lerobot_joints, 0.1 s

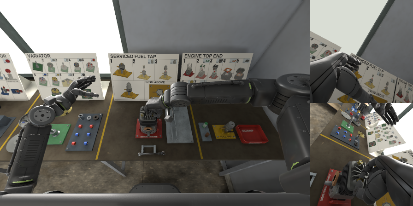R joints 82 35 -103 115 61 -42 25, 431 9 183, 0 0 -100, 42 91 0, 0, tips 16 30 90, 16 48 93, 5 37 59, -8 34 54, -17 34 48. L joints -7 34 14 116 85 -37 31, 505 255 298, 38 -90 -22, -92 -35 -17, 81, tips 13 10 103, 18 -89 104, 3 -89 105, -11 -90 102, -24 -88 86. Torso joints 814. Base. Head 0 53. Camera 128 1 676, 60 0 -80, 0 -100 0
{"right_j1.pos": 82.1, "right_j2.pos": 34.8, "right_j3.pos": -102.8, "right_j4.pos": 115.0, "right_j5.pos": 61.5, "right_j6.pos": -42.3, "right_j7.pos": 25.0, "right_grip.pos": 0, "right_thumb_x.pos": 16.1, "right_thumb_y.pos": 29.9, "right_thumb_z.pos": 90.1, "right_index_x.pos": 16.4, "right_index_y.pos": 48.1, "right_index_z.pos": 92.7, "right_middle_x.pos": 5.3, "right_middle_y.pos": 37.2, "right_middle_z.pos": 58.9, "right_ring_x.pos": -7.8, "right_ring_y.pos": 33.5, "right_ring_z.pos": 53.6, "right_little_x.pos": -17.3, "right_little_y.pos": 33.7, "right_little_z.pos": 47.9, "left_j1.pos": -6.8, "left_j2.pos": 33.6, "left_j3.pos": 13.7, "left_j4.pos": 116.4, "left_j5.pos": 84.8, "left_j6.pos": -37.1, "left_j7.pos": 31.4, "left_grip.pos": 100, "left_thumb_x.pos": 12.6, "left_thumb_y.pos": 10.3, "left_thumb_z.pos": 103.3, "left_index_x.pos": 17.8, "left_index_y.pos": -89.0, "left_index_z.pos": 104.3, "left_middle_x.pos": 3.3, "left_middle_y.pos": -89.5, "left_middle_z.pos": 105.3, "left_ring_x.pos": -10.6, "left_ring_y.pos": -90.1, "left_ring_z.pos": 102.1, "left_little_x.pos": -23.6, "left_little_y.pos": -87.9, "left_little_z.pos": 85.7, "t1.pos": 814.5, "forward.pos": 0.0, "left.pos": 0.0, "turn_left.pos": 0.0, "pan.pos": -0.1, "tilt.pos": 52.8}

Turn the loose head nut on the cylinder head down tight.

{"right_j1.pos": 82.0, "right_j2.pos": 34.9, "right_j3.pos": -102.8, "right_j4.pos": 115.1, "right_j5.pos": 61.3, "right_j6.pos": -42.3, "right_j7.pos": 25.1, "right_grip.pos": 6, "right_thumb_x.pos": 17.0, "right_thumb_y.pos": 26.3, "right_thumb_z.pos": 90.0, "right_index_x.pos": 14.8, "right_index_y.pos": 51.6, "right_index_z.pos": 92.6, "right_middle_x.pos": 5.3, "right_middle_y.pos": 37.2, "right_middle_z.pos": 59.0, "right_ring_x.pos": -7.8, "right_ring_y.pos": 33.5, "right_ring_z.pos": 52.8, "right_little_x.pos": -17.1, "right_little_y.pos": 33.7, "right_little_z.pos": 47.9, "left_j1.pos": -6.8, "left_j2.pos": 33.6, "left_j3.pos": 13.7, "left_j4.pos": 116.5, "left_j5.pos": 84.7, "left_j6.pos": -37.1, "left_j7.pos": 31.5, "left_grip.pos": 100, "left_thumb_x.pos": 12.6, "left_thumb_y.pos": 10.3, "left_thumb_z.pos": 103.3, "left_index_x.pos": 17.8, "left_index_y.pos": -89.0, "left_index_z.pos": 104.3, "left_middle_x.pos": 3.3, "left_middle_y.pos": -89.5, "left_middle_z.pos": 105.3, "left_ring_x.pos": -10.6, "left_ring_y.pos": -90.1, "left_ring_z.pos": 102.1, "left_little_x.pos": -23.6, "left_little_y.pos": -87.9, "left_little_z.pos": 85.7, "t1.pos": 814.5, "forward.pos": 0.0, "left.pos": 0.0, "turn_left.pos": 0.0, "pan.pos": -0.1, "tilt.pos": 52.8}
